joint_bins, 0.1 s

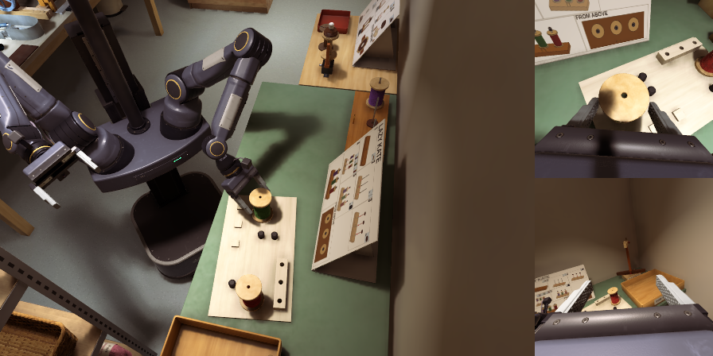R joints 2 -22 -6 135 115 25 42, 432 -220 400, 94 32 -7, 32 -94 -9, 110. L joints 23 44 41 117 68 -60 111, 529 200 86, 60 24 -77, 37 -93 0, 86. Torso joints 495. Camera 1125 -69 1089, -52 28 -81, 54 84 -6

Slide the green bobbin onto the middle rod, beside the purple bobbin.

128 128 128 128 128 128 128 255 128 131 126 127 124 129 129 199 128
